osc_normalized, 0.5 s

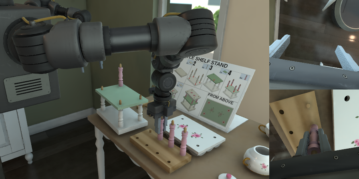R 476 -273 72, 0 0 -100, 100 0 0, 21. L 500 336 162, 0 -20 -98, -100 0 0, 110. Base. Camera -86 -838 567, 56 73 -38, 80 -60 1

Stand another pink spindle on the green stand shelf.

[-0.004, 0.025, 0.293, 0.000, 0.000, 0.000, 0.99, 0.000, 0.000, 0.000, 0.000, 0.000, 0.000, -1.00, 0.000, 0.000, 0.000]
